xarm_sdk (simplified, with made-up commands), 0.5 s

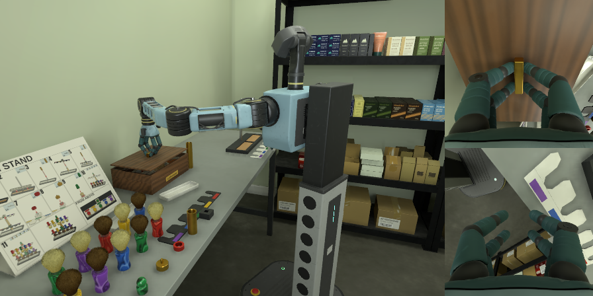R 320 -219 72, 0 0 -100, 97 -25 0, 30, tips 18 -23 131, 19 23 131, -19 23 131, -19 -23 131. L 541 410 131, 0 0 -100, -92 -39 0, 7, tips 19 11 130, 19 -12 130, -19 -11 131, -19 12 130. Base. Camera -615 1063 553, 69 -66 -30, -70 -72 -1
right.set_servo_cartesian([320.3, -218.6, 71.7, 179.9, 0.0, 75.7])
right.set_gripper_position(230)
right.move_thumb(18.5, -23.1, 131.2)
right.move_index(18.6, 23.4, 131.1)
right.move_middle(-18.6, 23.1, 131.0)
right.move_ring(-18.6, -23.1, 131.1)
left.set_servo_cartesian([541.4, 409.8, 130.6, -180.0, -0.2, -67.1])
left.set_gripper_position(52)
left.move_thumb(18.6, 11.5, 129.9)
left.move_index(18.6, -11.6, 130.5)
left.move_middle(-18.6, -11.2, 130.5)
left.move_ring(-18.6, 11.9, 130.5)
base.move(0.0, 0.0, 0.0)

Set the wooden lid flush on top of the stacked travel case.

right.set_servo_cartesian([320.1, -218.9, 71.7, 179.9, -0.1, 75.7])
right.set_gripper_position(231)
right.move_thumb(18.4, -23.0, 131.1)
right.move_index(18.6, 23.5, 131.0)
right.move_middle(-18.6, 23.2, 131.0)
right.move_ring(-18.6, -23.2, 131.1)
left.set_servo_cartesian([541.6, 413.0, 122.5, -177.8, 0.4, -67.5])
left.set_gripper_position(0)
left.move_thumb(18.6, -15.6, 113.8)
left.move_index(18.6, 27.6, 100.2)
left.move_middle(-18.6, 29.7, 98.5)
left.move_ring(-18.6, -26.9, 100.6)
base.move(0.2, -0.1, 0.0)
